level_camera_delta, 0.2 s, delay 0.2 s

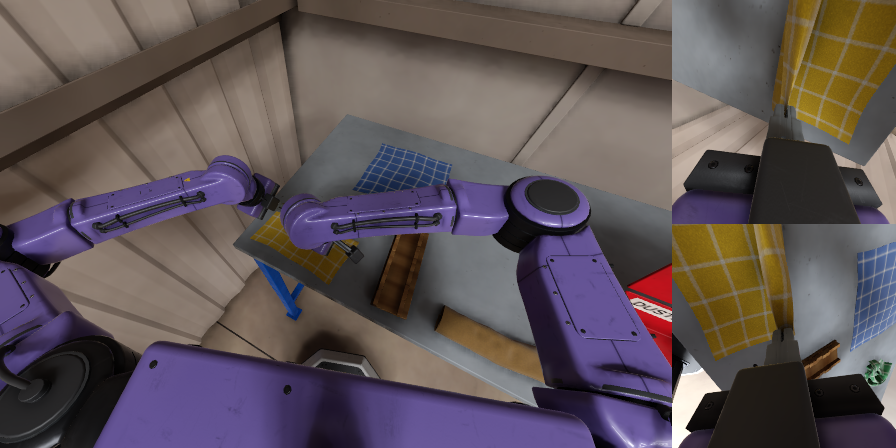R -1 517 311, 23 89 40, 45 -46 77, 2. L -161 522 410, 23 89 39, -45 46 -77, 2. Base. Head 9 56. Camera 601, 0 83 56, 100 0 0

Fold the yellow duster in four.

R480523468510500494498 L482521470510500494498 E500499
